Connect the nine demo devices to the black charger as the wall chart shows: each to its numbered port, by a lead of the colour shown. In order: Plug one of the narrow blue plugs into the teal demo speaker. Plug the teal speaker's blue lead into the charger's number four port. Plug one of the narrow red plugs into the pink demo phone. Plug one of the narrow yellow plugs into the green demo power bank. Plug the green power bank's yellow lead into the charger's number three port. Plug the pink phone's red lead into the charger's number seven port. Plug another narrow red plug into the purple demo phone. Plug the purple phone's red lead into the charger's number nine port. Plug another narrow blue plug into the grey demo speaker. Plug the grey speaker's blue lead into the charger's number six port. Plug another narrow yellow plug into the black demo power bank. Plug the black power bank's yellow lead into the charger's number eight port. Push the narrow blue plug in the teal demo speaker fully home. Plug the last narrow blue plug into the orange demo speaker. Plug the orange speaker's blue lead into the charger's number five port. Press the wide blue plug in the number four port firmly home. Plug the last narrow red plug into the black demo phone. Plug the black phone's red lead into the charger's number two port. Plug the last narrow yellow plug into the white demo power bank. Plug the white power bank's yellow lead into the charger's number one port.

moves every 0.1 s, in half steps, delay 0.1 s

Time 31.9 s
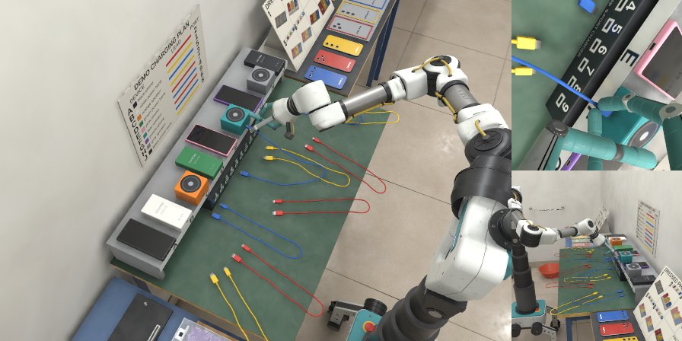C556 R494808507443579524427438528032t500553654i510502698m498498695e626745501

Rm501501500
hold
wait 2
Ri506505501m488508504
hold
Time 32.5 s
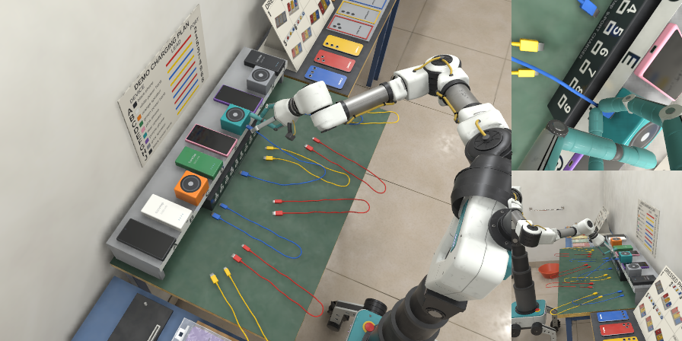C556 R495808507443579524427438529030t500553654i510504698m499499695e626745501

Rm489507504
Rm494504501
Rm497502501
hold
